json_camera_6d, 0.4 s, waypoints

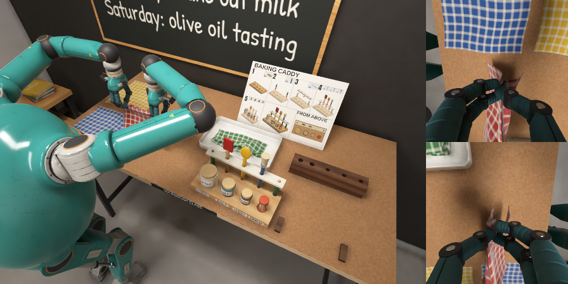R -210 -96 1021, -1 71 71, -46 62 -63, 0, tips 0 -10 143, 12 4 141, -12 0 146. L -386 -162 1088, 0 71 71, 47 -62 62, 0, tips 0 5 142, 12 -4 143, -12 -1 145. Base. Camera 828, 0 -70 -71
{"right": {"position": [-0.210, -0.096, 1.021], "rotation": [0.887, 0.331, -0.323, -0.462, 0.624, -0.630], "gripper": 0.000, "thumb": [0.000, -0.010, 0.143], "index": [0.012, 0.004, 0.141], "middle": [-0.012, 0.000, 0.146]}, "left": {"position": [-0.386, -0.162, 1.088], "rotation": [-0.881, -0.338, 0.330, 0.473, -0.623, 0.623], "gripper": 0.000, "thumb": [0.000, 0.005, 0.142], "index": [0.012, -0.004, 0.143], "middle": [-0.012, -0.001, 0.145]}, "base": [0.000, 0.000, 0.000]}

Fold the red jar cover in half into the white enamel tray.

{"right": {"position": [-0.199, -0.155, 1.052], "rotation": [0.887, 0.328, -0.325, -0.461, 0.656, -0.597], "gripper": 0.000, "thumb": [0.000, 0.011, 0.131], "index": [0.012, -0.001, 0.139], "middle": [-0.012, -0.022, 0.133]}, "left": {"position": [-0.374, -0.221, 1.119], "rotation": [-0.881, -0.337, 0.332, 0.473, -0.655, 0.589], "gripper": 0.000, "thumb": [0.000, -0.014, 0.130], "index": [0.012, 0.007, 0.137], "middle": [-0.012, 0.019, 0.133]}, "base": [0.000, 0.000, 0.000]}
